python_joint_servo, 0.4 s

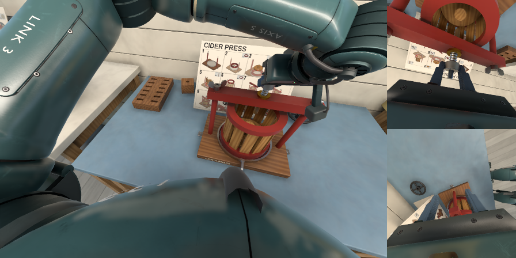R joints 137 60 -121 94 -67 99 130, 440 -358 1036, 0 1 -100, -98 19 0, 64. L joints 117 -8 -100 89 -106 92 -72, 476 -95 1007, 69 16 -71, -22 97 1, 33. Torso joints 297. Base. Head 14 51. Camera 103 18 1219, 61 16 -77, 25 -97 0
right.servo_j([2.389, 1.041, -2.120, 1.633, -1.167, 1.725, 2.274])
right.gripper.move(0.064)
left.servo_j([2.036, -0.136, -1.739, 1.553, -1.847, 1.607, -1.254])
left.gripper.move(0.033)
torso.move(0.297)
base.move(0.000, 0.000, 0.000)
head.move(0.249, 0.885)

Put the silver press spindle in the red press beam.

right.servo_j([2.388, 1.040, -2.120, 1.631, -1.166, 1.726, 2.273])
left.servo_j([2.000, 0.128, -1.717, 1.809, -1.961, 1.256, -1.658])
left.gripper.move(0.000)
head.move(0.247, 0.885)
